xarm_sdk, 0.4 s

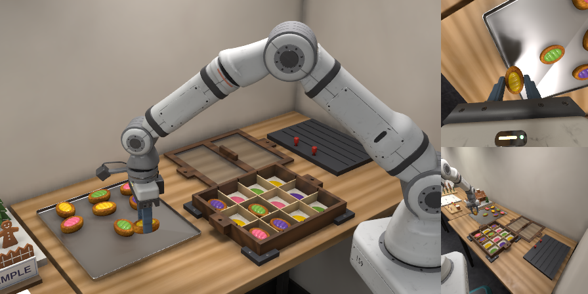R 613 -263 91, 1 0 -100, 7 -100 0, 39. Base. Camera 763 860 869, -25 -85 -46, -96 28 1
arm.set_servo_cartesian([612.6, -262.8, 91.4, -179.9, -0.3, 3.9])
arm.set_gripper_position(299)
base.move(0.0, 0.0, 0.0)

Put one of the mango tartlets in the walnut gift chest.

arm.set_servo_cartesian([515.9, -268.8, 96.5, -180.0, 0.1, -12.4])
arm.set_gripper_position(288)
